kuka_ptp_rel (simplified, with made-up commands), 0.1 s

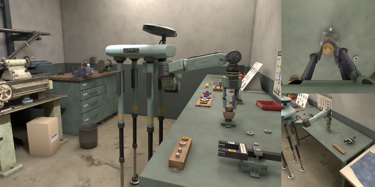R joints 90 111 -79 85 111 -102 77, 612 -368 967, 0 0 -100, 97 22 0, 34. Torso joints 572. Base. Camera 560 -1507 1241, -36 91 -20, 93 36 0

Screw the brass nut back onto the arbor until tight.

PTP_REL {A1 0.09, A2 0.36, A3 -0.38, A4 0.05, A5 0.39, A6 0.37, A7 12.45}
GRIP(24.9)
